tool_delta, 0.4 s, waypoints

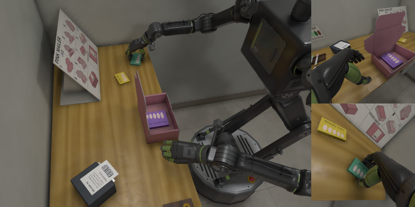R -77 905 1084, 0 99 12, -100 0 0, 51, tips 17 14 125, 21 81 125, 4 79 126, -13 77 122, -28 77 109. L 107 793 459, -14 82 55, 99 14 3, 64, tips 15 -7 125, 21 -86 125, 4 -87 125, -12 -87 122, -27 -89 109. Base. Camera 1680, 3 77 64, 100 -4 0

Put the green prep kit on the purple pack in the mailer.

R491491431499500486485t498514498i500492500m500491498r501496499l500498500 L500500500500500501501t500500500i500500500m500500500r500500500l500500500 B500499500
